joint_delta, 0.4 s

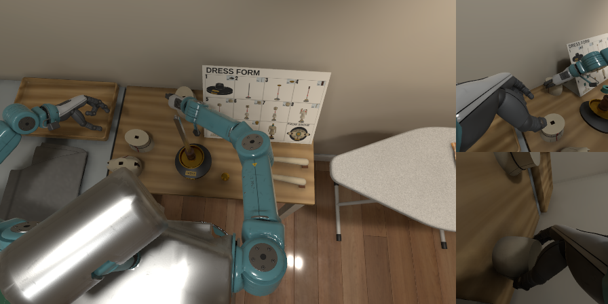R joints 75 3 -105 53 44 -20 -4, 631 36 52, 59 -14 -80, 22 97 0, 81, tips 15 0 125, 24 95 126, 6 96 125. L joints 33 72 -32 113 91 -47 27, 459 262 224, -10 -56 -82, -98 18 0, 32, tips 15 -14 124, 15 -79 126, 6 -43 74. Torso joints 350. Base. Camera 70 -178 1095, 33 3 -95, 7 -100 -1

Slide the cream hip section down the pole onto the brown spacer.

R569541492601560466474485t502522500i499489501m500489500 L500500500500500500500501t499501500m500500500 B500500500
